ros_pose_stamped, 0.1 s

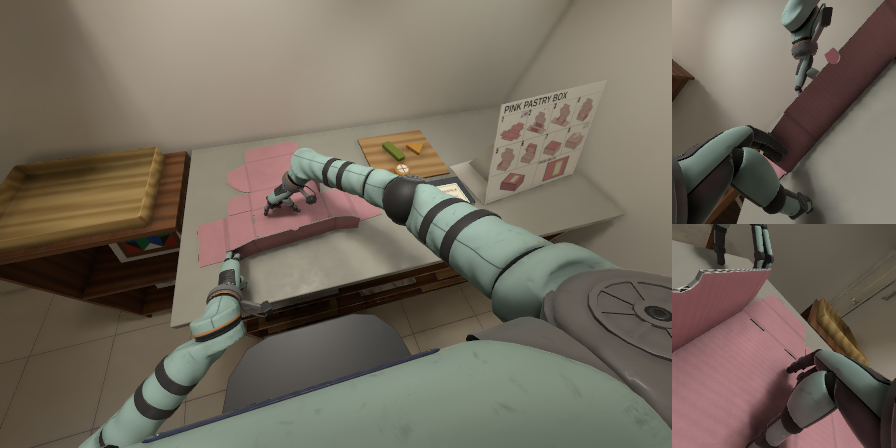R 542 36 810, 0 1 -100, 9 100 1, 63, tips 13 -12 103, 13 90 103, 5 37 62. L 359 158 835, 37 3 -93, -92 -7 -38, 55, tips 13 -6 105, 18 -73 106, 3 -73 105. Base. Head -14 53. Camera 99 -18 1398, 51 -15 -85, -25 -97 2
right_pose: {position: {x: 0.5416, y: 0.0361, z: 0.8096}, orientation: {x: 0.044, y: 0.999, z: 0.004, w: 0.002}}
right_gripper: {position: 0.0632}
right_thumb: {thumb_x: 0.0127, thumb_y: -0.0124, thumb_z: 0.1025}
right_index: {index_x: 0.0128, index_y: 0.0903, index_z: 0.1031}
right_middle: {middle_x: 0.0053, middle_y: 0.0365, middle_z: 0.0622}
left_pose: {position: {x: 0.3588, y: 0.1582, z: 0.8346}, orientation: {x: -0.719, y: 0.668, z: -0.130, w: 0.140}}
left_gripper: {position: 0.0549}
left_thumb: {thumb_x: 0.0128, thumb_y: -0.0058, thumb_z: 0.1048}
left_index: {index_x: 0.0176, index_y: -0.0733, index_z: 0.1055}
left_middle: {middle_x: 0.0034, middle_y: -0.0734, middle_z: 0.1051}
base: {forward: 0.0000, left: 0.0000, turn_left: 0.000}
head: {pan: -0.250, tilt: 0.929}

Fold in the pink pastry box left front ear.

right_pose: {position: {x: 0.5406, y: 0.0342, z: 0.7950}, orientation: {x: 0.043, y: 0.999, z: 0.006, w: 0.000}}
right_gripper: {position: 0.0484}
right_thumb: {thumb_x: 0.0137, thumb_y: 0.0010, thumb_z: 0.1063}
right_index: {index_x: 0.0148, index_y: 0.0813, index_z: 0.1061}
right_middle: {middle_x: 0.0053, middle_y: 0.0365, middle_z: 0.0623}
left_pose: {position: {x: 0.3896, y: 0.1639, z: 0.8346}, orientation: {x: -0.719, y: 0.669, z: -0.127, w: 0.138}}
left_gripper: {position: 0.0601}
left_thumb: {thumb_x: 0.0128, thumb_y: -0.0028, thumb_z: 0.1048}
left_index: {index_x: 0.0176, index_y: -0.0763, index_z: 0.1055}
left_middle: {middle_x: 0.0034, middle_y: -0.0764, middle_z: 0.1051}
base: {forward: 0.0000, left: 0.0001, turn_left: 0.000}
